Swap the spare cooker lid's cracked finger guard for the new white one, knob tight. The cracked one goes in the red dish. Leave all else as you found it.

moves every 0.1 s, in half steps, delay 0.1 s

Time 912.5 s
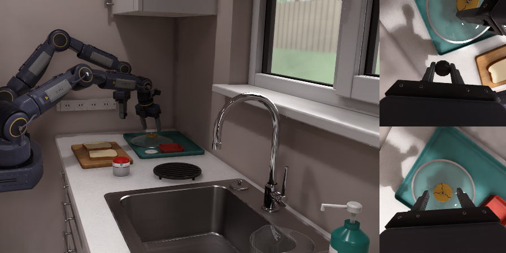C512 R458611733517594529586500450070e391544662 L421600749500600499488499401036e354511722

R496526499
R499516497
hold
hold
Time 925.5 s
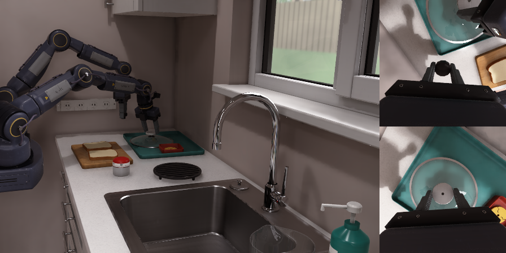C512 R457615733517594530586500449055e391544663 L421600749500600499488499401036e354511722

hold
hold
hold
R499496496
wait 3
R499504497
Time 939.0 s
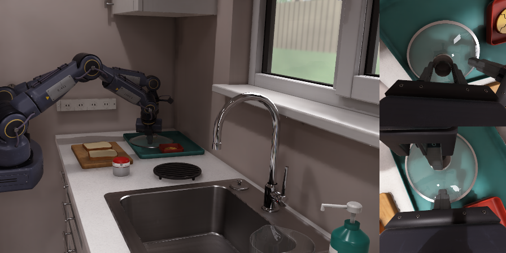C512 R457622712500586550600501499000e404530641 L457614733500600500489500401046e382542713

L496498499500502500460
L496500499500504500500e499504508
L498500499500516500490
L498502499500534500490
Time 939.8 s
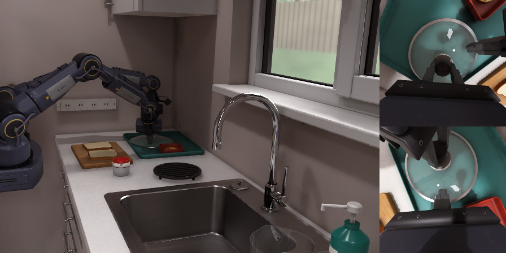C512 R457622712500586550600500499000e404531641 L457614733500600500436500423036e382543715

L498502499500612500500
L498502499500614500500
L498502499500616500500
L498502499500614500500
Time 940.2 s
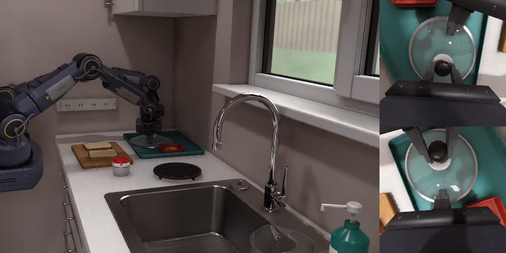C512 R457622712500586550600500499000e404531641 L457614733500600500400500494036e381543717

L498502499500614500500
L498502499500614500500
L498502499500614500500
L498502499498614499500
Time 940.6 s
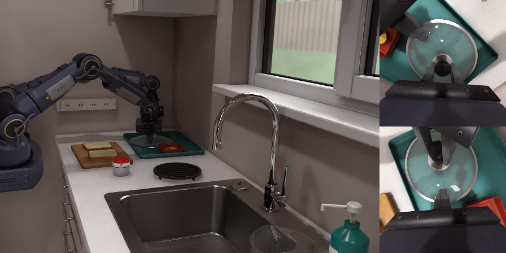C512 R457622712500586550600500499000e404531641 L457614733500600500429500570036e381543719

L498502499498614499500
L498502499500614500500
L498502499500612500500
L498502499498614499500
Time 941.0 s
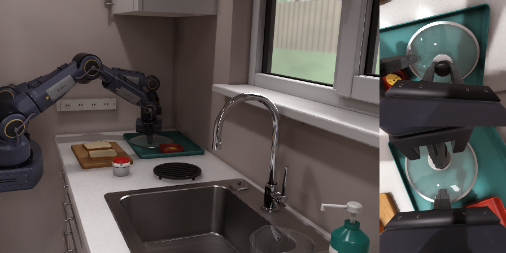C512 R457622712500586550600500499000e404531641 L457614733500600500504500600036e380544721

L498502499498612499500
L498502499500614500500
L498502499500614500500
L498502499500616500500e500514513
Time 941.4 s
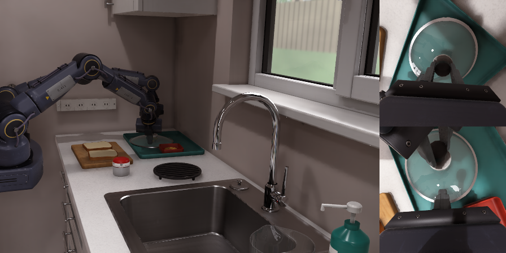C512 R457622712500586550600500499000e404531641 L457614733500600500576500565036e380544723

L499502497500614500500
L498502499500614500500
L498502499500614500500
L498502499500616500500
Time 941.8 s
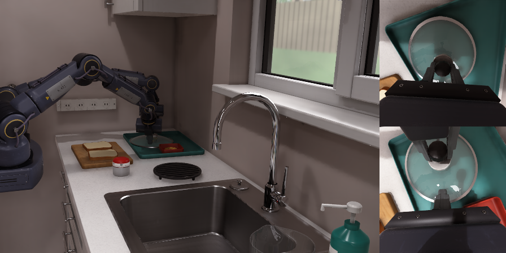C512 R457622712500586550600500499000e404531641 L457614733500600500599500487036e379546725

L496500499500610500500
L496500499500602500500
L496500499500572500500
L496500499500540500510
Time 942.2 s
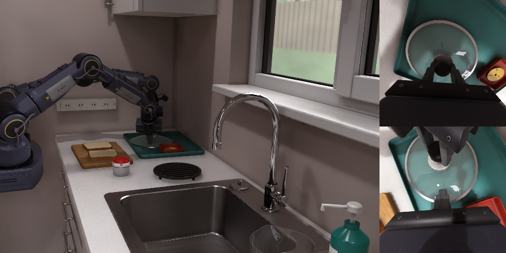C512 R457622712500586550600501499000e404531641 L457615733500600500563500422036e379547726

hold
L498500499500504500500
L499500497
hold
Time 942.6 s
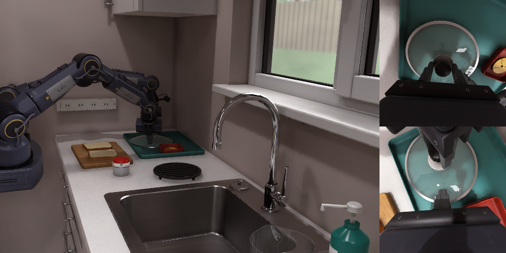C512 R457622712500586550600500499000e404531641 L457615733500600500553500415046e379547727

hold
L498498499
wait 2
L498498499500484500500
L498498499500464500500
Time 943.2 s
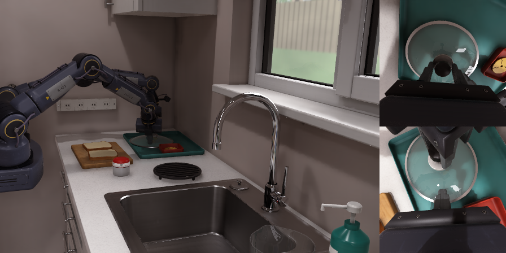C512 R457622712500586550600500499000e404531641 L457615733500600500554500416046e379547727

L498498499500432500500
L498498499500404500500
L498498499500392500500
L496498499500390500500
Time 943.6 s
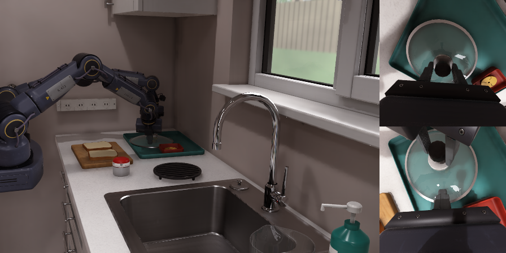C512 R457622712500586550600500499000e404531641 L457615733500600500586500449046e379546726

L497498497500388500500
L499498497500386500500e506506494
L498498499500386500500
L498500499499386502500
